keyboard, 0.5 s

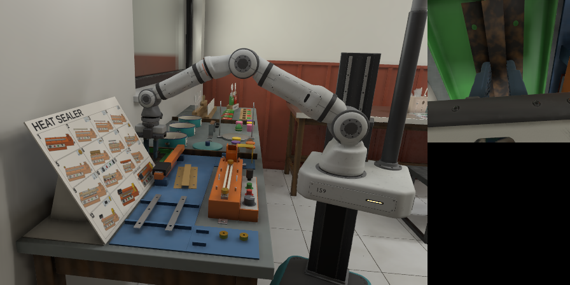R -233 378 1141, 0 100 0, 99 0 -12, 22. Base. Camera 1201, 1 27 96, 100 -3 0

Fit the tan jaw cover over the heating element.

> f1 z15
